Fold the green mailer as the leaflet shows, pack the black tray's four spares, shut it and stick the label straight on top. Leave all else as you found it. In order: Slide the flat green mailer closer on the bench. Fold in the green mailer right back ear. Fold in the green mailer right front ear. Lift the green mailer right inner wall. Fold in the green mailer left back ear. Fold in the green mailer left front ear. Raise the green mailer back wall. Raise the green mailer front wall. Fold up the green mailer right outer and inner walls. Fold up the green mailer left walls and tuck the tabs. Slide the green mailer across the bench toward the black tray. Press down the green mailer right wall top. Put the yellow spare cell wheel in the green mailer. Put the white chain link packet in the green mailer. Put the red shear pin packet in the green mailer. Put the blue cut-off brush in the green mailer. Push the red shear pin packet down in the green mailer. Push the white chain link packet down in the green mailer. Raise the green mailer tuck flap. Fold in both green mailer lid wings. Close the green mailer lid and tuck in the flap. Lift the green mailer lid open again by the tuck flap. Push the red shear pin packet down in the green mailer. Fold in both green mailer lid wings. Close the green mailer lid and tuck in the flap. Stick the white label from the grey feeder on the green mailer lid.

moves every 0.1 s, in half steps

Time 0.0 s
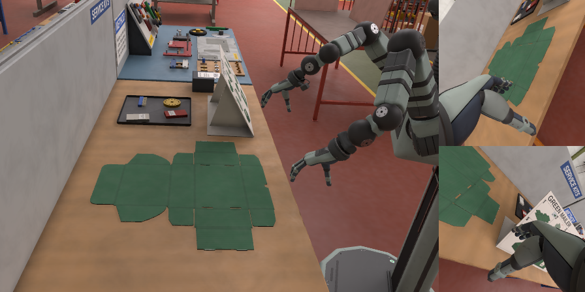C530 R559645586499600501405499531080t513490603i518589604m503590605r489590602e639578614 L572653481499600500595501469081t513510603i518411604m503410605r489410602e626561508

R504498502 L502498502
R502494502 L502494500
R502484502e498488498 L504482500e498486500
R504470500e496472500 L504468502e496470500
R504456500e498460500 L504456502e496460500
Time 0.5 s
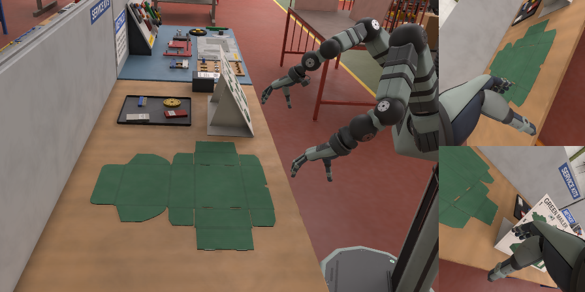C530 R559640586500600501405499531080t513490603i518589604m503590605r489590602e639574614 L572648481500600500595501469081t513510603i518411604m503410605r489410602e626558508

R504448502e500456498 L504448500e502456502
R504446502e502456496 L502446500e504456502
R504454500e498462498 L502454502e500460502
R502460500e496464498 L502460502e496462502
R502460502e498462498 L502460502e496462500
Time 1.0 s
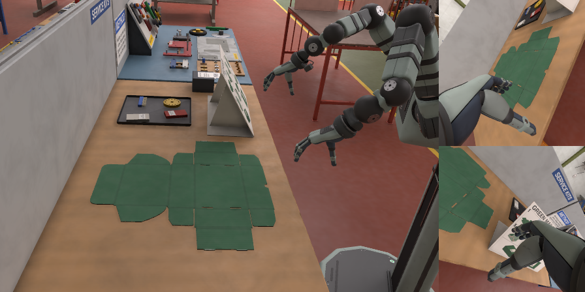C530 R559627586500600501405499531080t513490603i518589604m503590605r489590602e639562614 L572635481500600500595500469081t513510603i518411604m503410605r489410602e627546508

R502460502e498462500 L502460500e496462500
R504462502e498464500 L504460500e496462500
R504460502e498464500 L504460500e496462500
R504460502e498462500 L504460502e496462500
R504466500e496464500 L504466502e492464500
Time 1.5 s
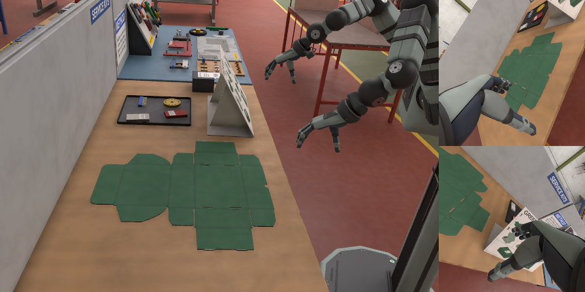C530 R559617586500600501405499531080t513490603i518589604m503590605r489590602e639551614 L572624481500600500595501469081t513510603i518411604m503410605r489410602e627535508

R502480500e494476500 L502478502e488474497
hold
R502498502
hold
hold
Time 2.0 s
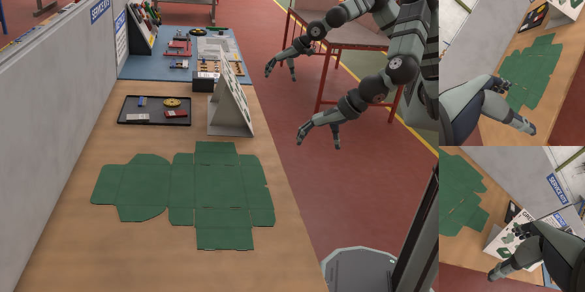C530 R559615586500600501405499531080t513490603i518589604m503590605r489590602e639548614 L572623481500600500595500469081t513510603i518411604m503410605r489410602e626531508

hold
B502501502
B508507510
B518516523
B529524537
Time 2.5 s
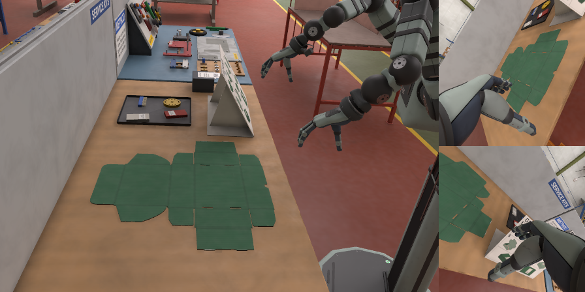C530 R553614578499600500403499526080t513490603i518589604m503590605r489590602e632548610 L571621474499600500597501474081t513510603i518411604m503410605r489410602e622531503

B537531547
B542537553
B544540557
B544539557
B540536553
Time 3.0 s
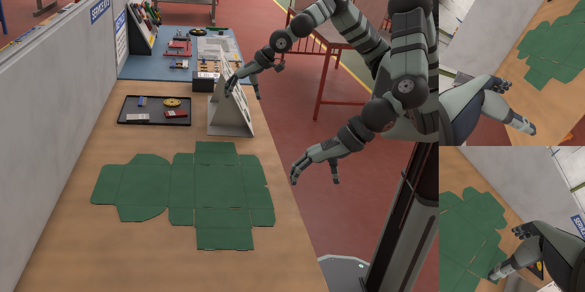C530 R522616536500600501400500507080t513490603i518589604m503590605r489590602e594548582 L559623437500600500600500493081t513510603i518411604m503410605r489410602e606531476

B535531546
L510494507 B528524536
B518515524
B507506510
hold
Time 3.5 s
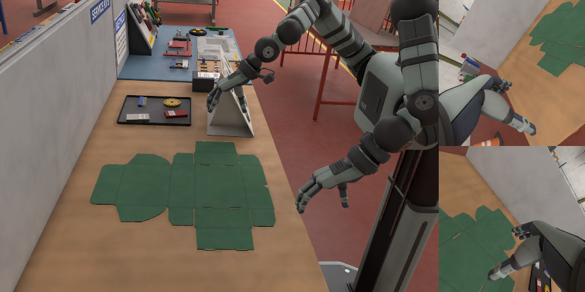C530 R509615509500600501400500496080t513490603i518589604m503590605r489590602e575547564 L558623415500600500600500504081t513510603i518411604m503410605r489410602e600531459

hold
hold
hold
hold
hold
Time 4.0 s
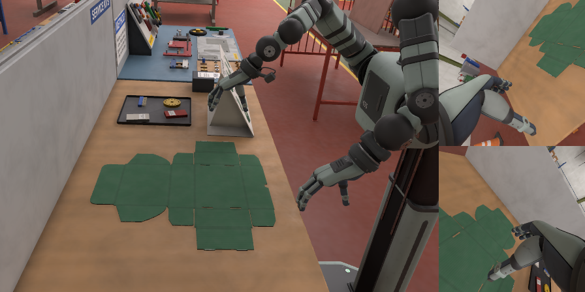C530 R510615510499600500400500496080t513490603i518589604m503590605r489590602e575548563 L559623416500600500600500504081t513510603i518411604m503410605r489410602e600531459

hold
hold
hold
R493514518500498504500t500501500i500499500m500499500r500499500 L481512513500504506500t500499500i500501500m500501500r500501500
R480530531497496510500t500504501i500496501m500495500r500495500 L455528521501508510500t500496501i500504501m500505500r500505500
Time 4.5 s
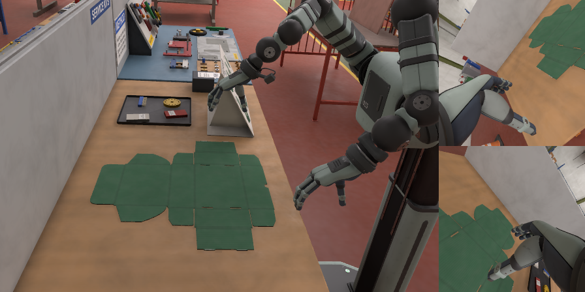C530 R509617512497600500400497495080t513490603i518588605m503589605r489589602e575548564 L556624417497600500600503502081t513510603i518412605m503411605r489411602e599532459

R469546546497494514500t500508501i500492501m500492500r500492500 L432538532503510514500t500492501i500508501m500508500r500508500
R464554560497494518500t500510501i500490501m500490500r500490500 L421542541503512518500t500490501i500510501m500510500r500510500
R466556566495494520500t500511500i500490500m500489500r500490500 L419544545503512520500t500489500i500510500m500511500r500511500
R468556564495494520500t500511500i500490500m500489500r500489500 L421546543503512520500t500489500i500510500m500511500r500511500
R466556562497494520500t500505500i500498500m500499500r500495500 L421546541503512520500t500496500i500502500m500501500r500505500
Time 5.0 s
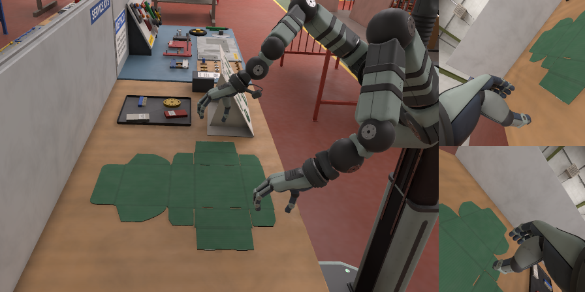C530 R498632528480598497403480489055t513505605i518573606m503573605r490573602e569554580 L533637428481598505598520491055t513495605i518427605m503427605r490427602e588541453

R464556562497492520500t501519499i500490500m500494500r500495500 L421546541503512520500t501482499i500510500m500506500r500504500e447558485
R462556562495492520500t500503500i500498500m500497500r500499500 L422546539503514520500t500497500i500502500m500503500e449562489
R462558564495494520500t500506500i500497500r500498500 L419548541503514520500t500494500i500503500r500502500
R464558564497494520500t499494500i500501500m500499500 L419546543503512520500t499505500i500499500m500501500
R464556562497492520500 L419546541503512520500
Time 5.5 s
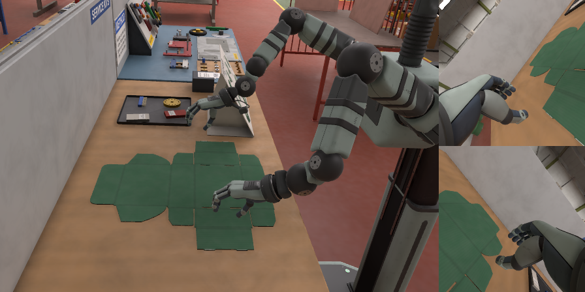C530 R487648545463593492409462484045t513512605i518569606m503571605r490571602e566567594 L510650440464593511591538480046t513488605i518431606m503430605r490429602e575558449

R464556562495492520500 L422546539503512520500
R464554562495494520500t500498500 L422546539503512520500t500502500
R464554562495494520500 L420546539503514520500
R462554560495494520500 L422546539501514518500
R469546548497494516500 L434538532501510516500
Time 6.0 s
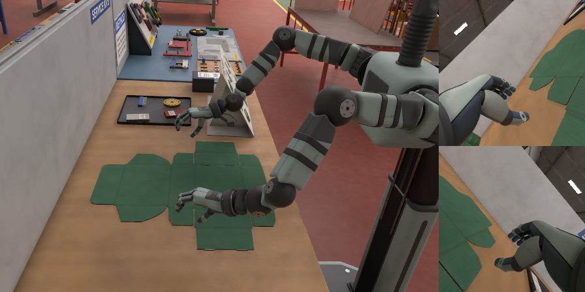C530 R477663561449585487417447480048t512509605i518569606m503570605r490571602e563584602 L489662450451585519580552472048t512491605i518431606m503430605r490429602e566581447

R480534537497496512500 L450528525501508514500
R491516519498498508500 L475516513502504508500
hold
hold
L504496500
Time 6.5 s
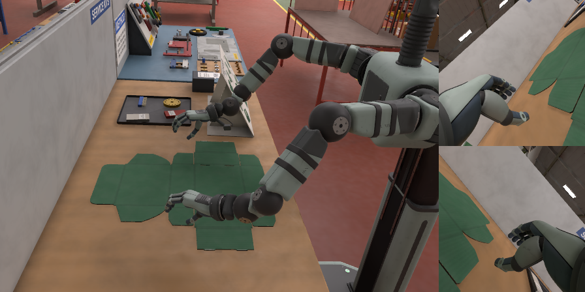C530 R474667565445582485421443479048t512509605i518569606m503570605r490571602e563591602 L482666454447582522576557470048t512491605i518431606m503430605r490429602e565591446

hold
hold
hold
hold
L504496502
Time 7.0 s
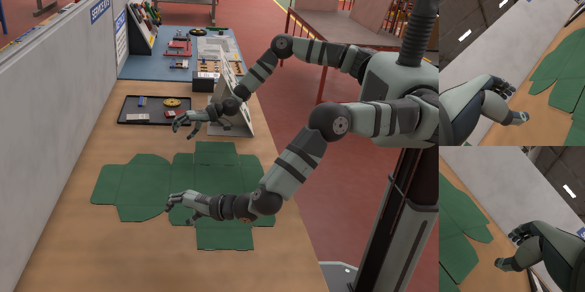C530 R474667565445582485421443479048t512509605i518569606m503570605r490571602e562591602 L481666454447582521576557470048t512491605i518431606m503430605r490429602e565591446

R504496500
hold
hold
R502500500
Re491492475
R504500500e486484459
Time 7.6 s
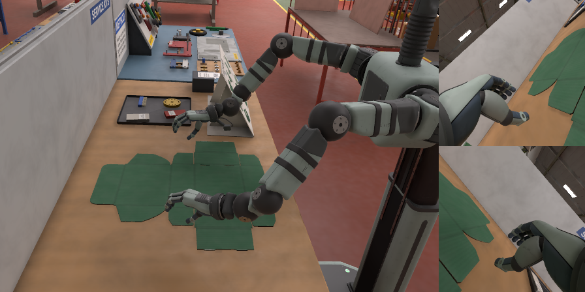C530 R474667565445582485421443479048t512509605i518569606m503570605r490571602e562590600 L481666454447582521576557470048t512491605i518431606m503430605r490429602e565591447

Re488484459
R504500502e489488455
Re491490457
hold
hold
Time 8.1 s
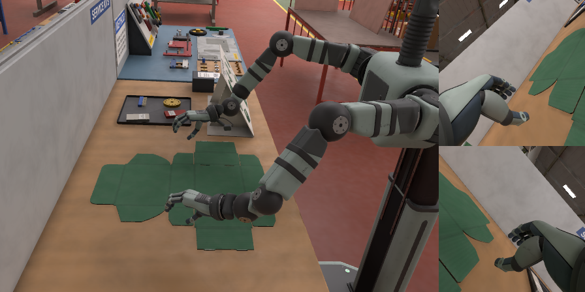C530 R474667565444582485421442479048t512509605i518569606m503570605r490571602e559586590 L481666454447582521576557470048t512491605i518431606m503430605r490429602e565591447

hold
R502516500502500498500 L504516498
R502534500502502498500 L504534496
R504540500 L504542496
R504540500 L504540498
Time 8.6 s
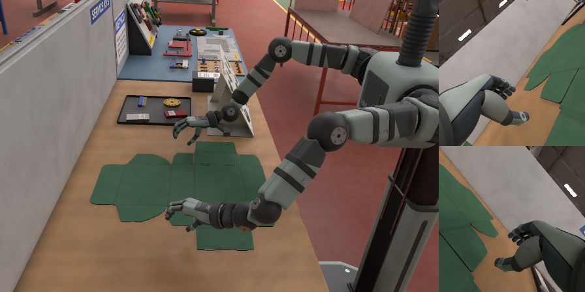C530 R474673565445582486420443479048t512509605i518569606m503570605r490571602e559591589 L482672453447582522576557470048t512491605i518431606m503430605r490429602e565597446

R504538502 L506538498
R506534502 L506534500
R506520502 L506520500
hold
Rt500497500 Lt500502500
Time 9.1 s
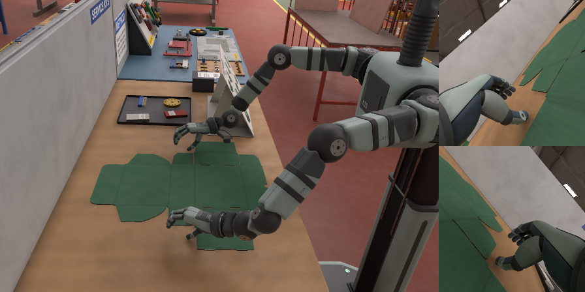C530 R475680565445582485421443479045t513512604i518569606m503570605r490571602e558597589 L482679453447582522576558470046t513489604i518431606m503430605r490429602e566604445

Rt500496500 Lt500503500
R504504500t500495500 L504502500t500504500
R518502501 L518502501
R534500502t500494500 L536500502t500505500
R546500503t500493500 L548500505t500506500
R550500503t501492500 L550500505t501507500
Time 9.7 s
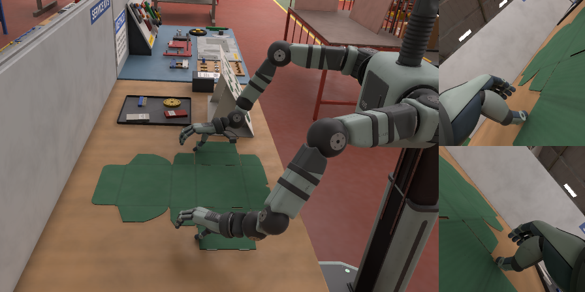C530 R480680566445582486421443479046t512512604i518569606m503570605r490571602e559594589 L488679453446582521576558470045t512488604i518431606m503430605r490429602e566600445

R546500503 L546500503t501507500
R538502502t501492500 L540500502t501507500
R530502502 L532502502t501507500
R524502501 L524502503t501507500
R516502503 L516502503t501508501
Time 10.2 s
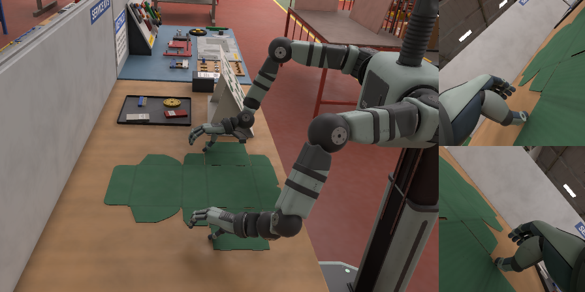C530 R489680566445582486421443479047t513510604i518569606m503570605r490571602e559591590 L497679454446582521576558470047t512490604i518431606m503430605r490429602e565598445

hold
L504502500t501508500
Rt499492501 Lt501509500
Lt501509499 B499500500
Rt499492500 B492501500
Lt501509499 B478503500
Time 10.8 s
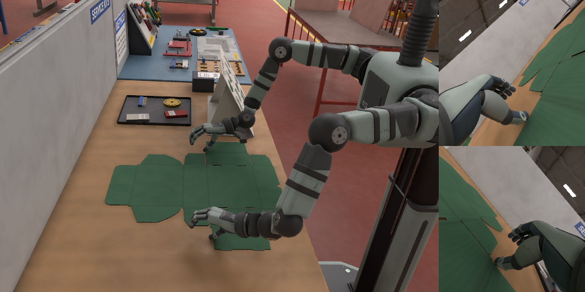C530 R490680566445582486421443479046t513511605i518569606m503570605r490571602e560591590 L498679454446582521576558470046t512489604i518431606m503430605r490429602e567597445

Lt501511500 B463504500
Rt500488499 B452505500
Rt500487499 Lt501513500 B446506499
Lt501512499 B446507499
Lt500509499 B451506500
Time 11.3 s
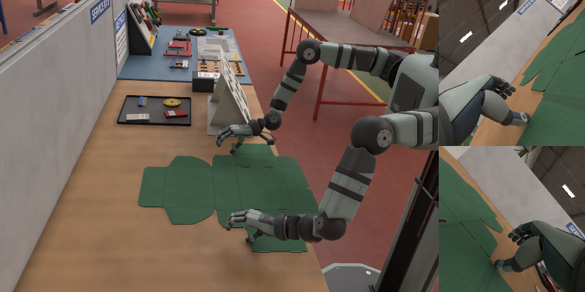C530 R517679565444582486421443479051t512506604i518569606m503570605r490571602e586591588 L525678452446581522576558470051t513494605i518431606m503430605r490429602e592597444

Rt501494500 B461505500
R496508500 Lt499506500 B474503500
Rt501496500 Lt499505500 B489501500
hold
Rt502497500 Lt500505500
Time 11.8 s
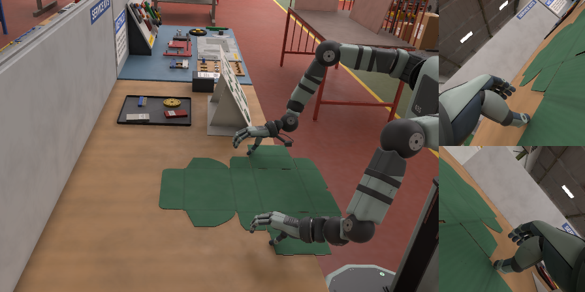C530 R529679564445582486421443479052t512505604i518569606m503570605r490571602e598591588 L537678451446582522576558470052t513495605i518431606m503430605r490429602e605597443

Lt500503500
Rt500499500
Rt500499500 Lt499502500
hold
Rt500499500 Lt499502500
Rt499499500 Lt499501500
hold
R498498500t499499500 L500498500500500500500t499504499i500497500m500497500r500498500
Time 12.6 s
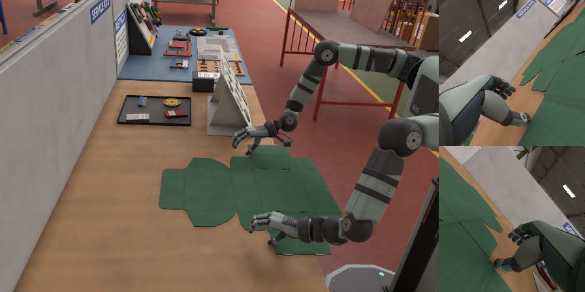C530 R529679564445582486420443479050t513507604i518569606m503570605r490571602e598591588 L537679451447582521576557470050t513493605i518431606m503430605r490429602e604597443

R492486500500498500500 L498476500t499508499i500493500m500494500r500494500
R488474499498494502500t499500500 L498450506500500500500t499513499i500490500m500491500r500491500
R490474501496484508500t500502500 L516444531497500490500t500510500i500489500m500490500r500489500
R496486502495474510500 L540456561491498477500t501508500i500490499m500489500r500489500
R498496502495470512500 L551470579490496471500t501506500i500491499m500489500r500490500
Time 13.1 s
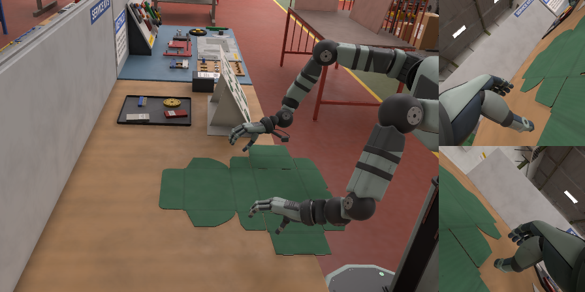C530 R526675563444581480424441473050t513508604i518569606m503570605r490571602e598592588 L539670455452586520580552469074t512506604i518418606m503419606r490418602e604581450

R496498504493470512500 L555484585488496467500m500493500
R496498502493468510500 L557492588488498465500
R496498500493468510500 L559494586488498465500
R496498498493470512500 L559494582488496467500t500501500e534442576
R496498500495474510500 L559496582488496467500e533448546
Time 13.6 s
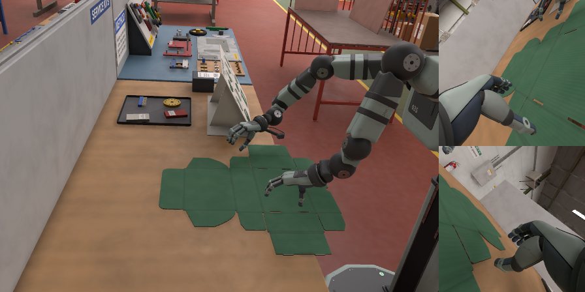C530 R525675562447574458441432456049t513508604i518569606m503570605r490571602e600607593 L555667478481598508592521467081t513510603i518411604m503411606r489410602e610560474

R500496498498484506500 L549512581490498471500e517476521
L534534574491498479500e496508506
L517546557495498488500e478534493
L504548538e474546494
L501532520e484532501
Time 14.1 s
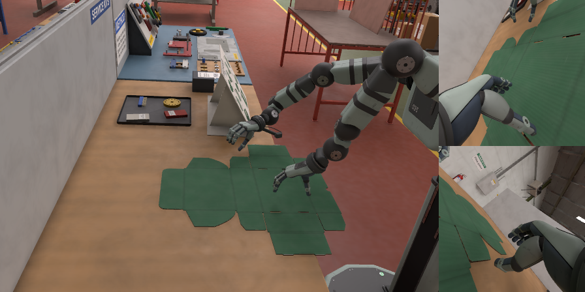C530 R524675562449571452448430452049t513508604i518569606m503570605r490571602e602613594 L565676499501600500595499468081t513511603i518411604m503411606r489410602e610562476

hold
hold
hold
R504498498500498500500 L502500498
hold
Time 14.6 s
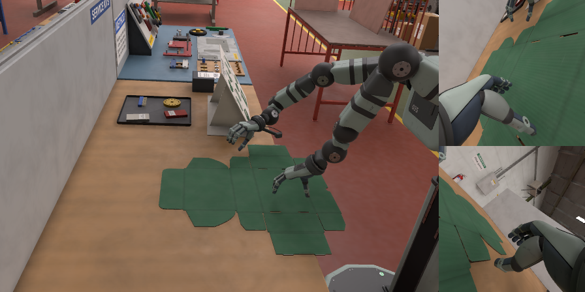C530 R524675562449571452448429452049t513508604i518569606m503570605r490571602e602613594 L565678500500600500595500468081t513511603i518411604m503411606r489410602e609564477

L500502496
hold
hold
hold
R502510492 L504512498
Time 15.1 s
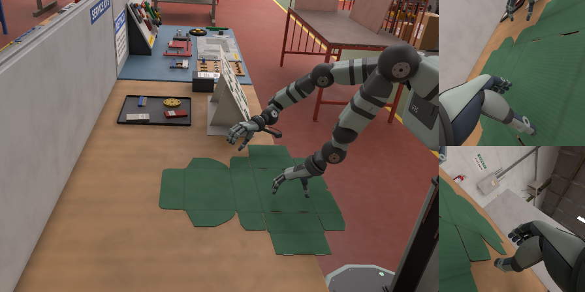C530 R524675562449571451448429452049t513508604i518569606m503570605r490571602e602614594 L565678499500600500595500468081t513511603i518411604m503411606r489410602e609564476

R501522488 L504524498
R503516490 L504530498
L504528498500500504500
L506514498499500514500e490524493
L510510499499500520500e489526485
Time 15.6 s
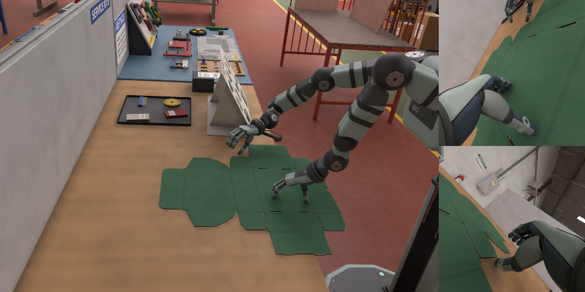C530 R524678561449571451448429452049t513508604i518569606m503570605r490571602e603617593 L566683500492600500595507468081t512511603i518411604m503411605r489410602e607569476

L510506499499500522500m500499500e492522498
R500500494 L510508497497500522500e494524508
R503498482 L508508498497500516500
R504498468 L504510498500500506500
R504498464 L502512496502500494500t501499501
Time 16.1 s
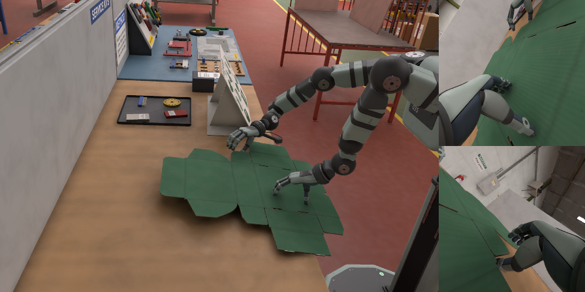C530 R525678557449571451448429452049t513508604i518569606m503570605r490571602e602616592 L566683500480598498593519468081t512512603i518411604m503410605r489410602e606572477

R504498468 L500514496503500484500t502498501
R501498480 L500518496501500478500
R503498486 L500518496501502476500
R503498488t504502501 L502520496503502480500t503497501
R503494486500498500500t505503501 L504520496503500484500
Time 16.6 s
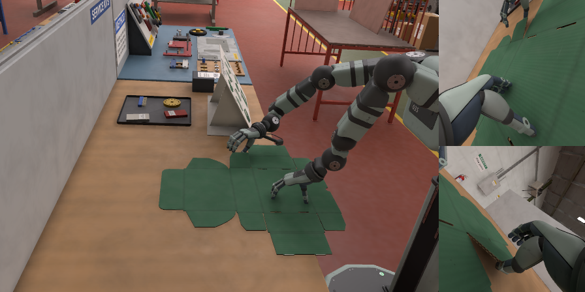C530 R525678553449571452449429451050t508507604i518569606m503570605r490571602e601614589 L565683500498600500595502469081t512512603i518411604m503410604r489410602e606570474

R501476476502496496500t506503501 L506522496t502496501
R500460466504496492500t507504500 Lt502497501m501500502
R501454458506496492500t506503500 Lm501500503
R501458448506496494500 Lm501501503
R502470440506496494500
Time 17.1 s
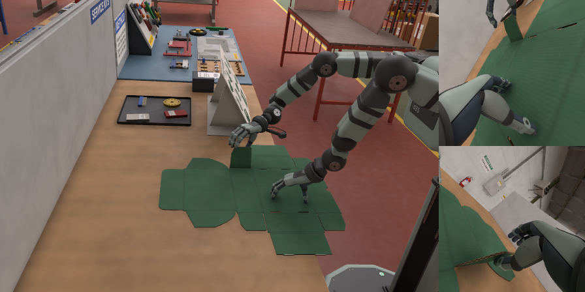C530 R525669545454575453447434446047t515510605i518569606m503570605r490571602e597600583 L565683499498600501595503469081t514511603i518411604m504410604r489410602e606570473

R502484436506496494500t501501500 Lm500501503
R502502436506496494500 Lt500497501
R502516436504496494500t500501500
R501532444504496494500
R501544456506496494500t500501500 Lm500501503
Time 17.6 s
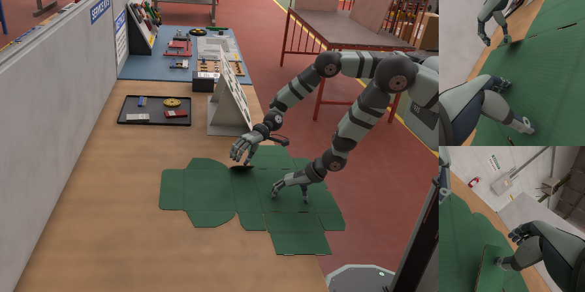C530 R526672527460580456446440440047t514510605i518569606m503570605r490571602e596597573 L565683499497600501595503469081t513510603i518411604m504410605r489410602e606570473

R500542470504498494500t499500500
R499534482502500496500
R498520492 Lt500498500
R498504496502500500500 Lt499498500
R498482496t499499500 Lm500501502
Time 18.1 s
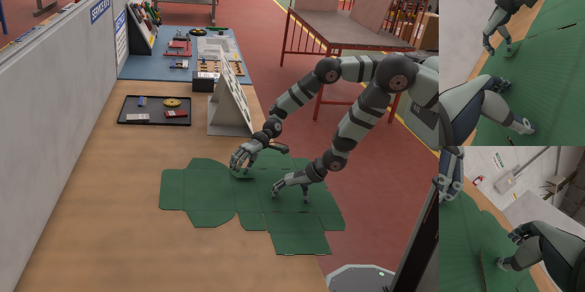C530 R527677523462582457446443438047t513510605i518569606m503570605r490571602e596602570 L565683500497600501595504469081t513510603i518411604m503410606r489410602e606570473

R498456494
R502430500t500498500 L506524498t500497501
R511416511498498500500
R528418528 Lt500497500m499501501
R548434543496496502500 Lt500496500
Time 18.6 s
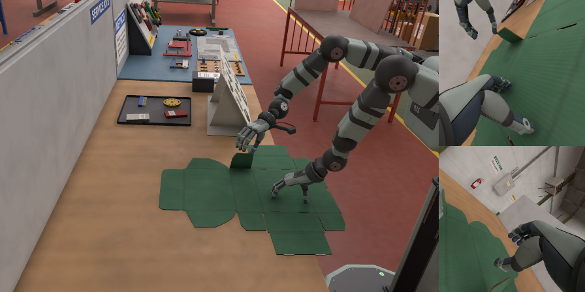C530 R532657527462582456447442438048t513509605i518569606m503570605r490571602e597582570 L565683500497600501595503469081t513509603i518411604m503410605r489410602e606570473

R565470554494494504500
R577500561494492504500e505492556
R580514563494492504500e507508585
R582516563492490504500e514518605 Lt500497501
R585516561492490506500e523524612 Lm500502502
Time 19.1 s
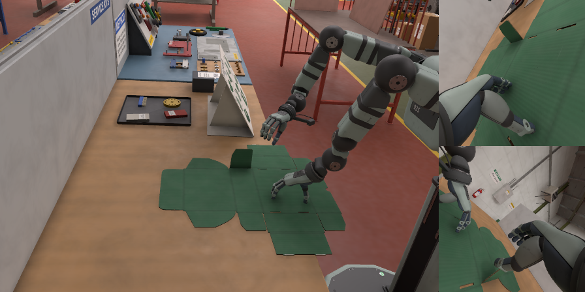C530 R553657544462577449453437439049t513509605i518569606m503570605r490571602e600579589 L565683500497600501595503469081t513509603i518411604m503410605r489410602e606570473

R585516561494490506500e533526610
R583516561494490506500e544528607 Lm500502502
R583516561492492506500e556532608
R583518559492492504500e566532602
R577526555494492504500e571538590 Lt501497500
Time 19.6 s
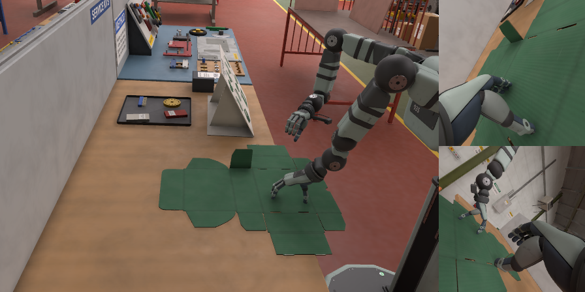C530 R577662561462572442461431440049t513509605i518569606m503570605r490571602e614587618 L565683500497600501595503469081t512509603i518411604m503410605r489410602e606570473

R558552538496494504500e562560570
R535576518498496502500e544580541 Lt501497501m501502503
R516590503e519588511
R506588492e508584494
R504556470e504556492 Lm501502502
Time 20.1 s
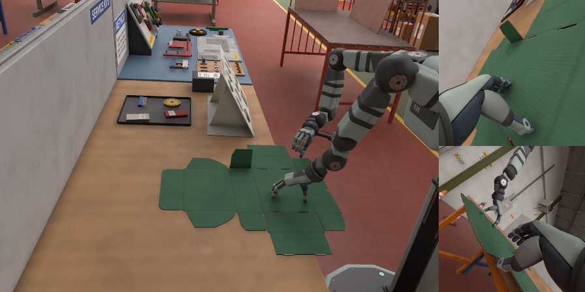C530 R585681564463570439463429440049t513509605i518569606m503570605r490571602e624608628 L565683500497600501595503469081t513508603i518411604m503410606r489410602e606570473

R503516454
R501482454 Lt501498500
R500460462t500501500
R500446468
R498440470 Lt501497501
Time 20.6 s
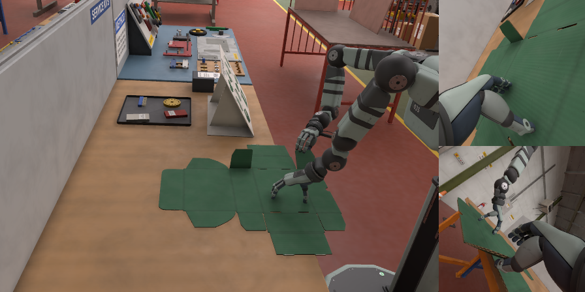C530 R586674554463571440463429440049t512508604i518569606m503570605r490571602e622604627 L565683500497600501595503469081t513508603i518411604m503410605r489410602e606570473

R498446462t501503500
R501456450
R503472442
R504488436
R504506436t501503500 Lt500498500
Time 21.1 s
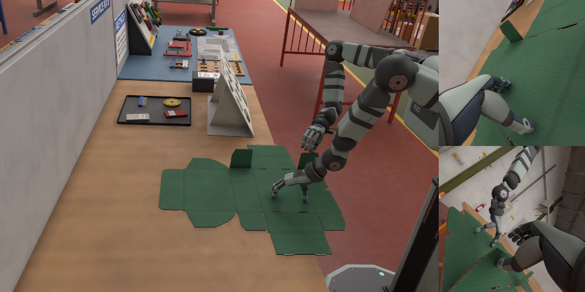C530 R586666539463571440463429440049t512508604i518569606m503570605r490571602e618599623 L565683500497600501595503469081t513508603i518411604m504410605r489410602e606570473

R506522438
R503534448
R501542458 Lm500502501
R500540472
R499532484 Lt500497501
